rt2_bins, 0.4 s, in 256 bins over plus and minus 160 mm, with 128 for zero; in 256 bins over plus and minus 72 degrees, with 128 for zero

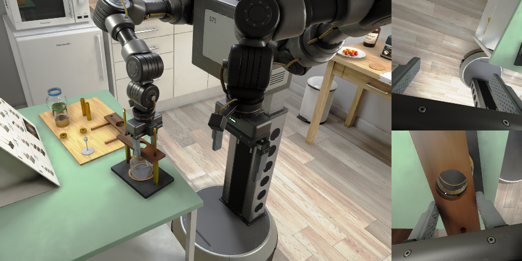R 462 25 142, 0 0 -100, -99 -15 0, 57. L 472 431 379, 0 0 -100, 0 -100 0, 110. Base. Camera 881 794 820, -52 -64 -57, -79 61 5

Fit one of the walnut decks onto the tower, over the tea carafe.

0 128 128 128 128 128 128 85 128 128 128 128 128 128 0 128 128 128
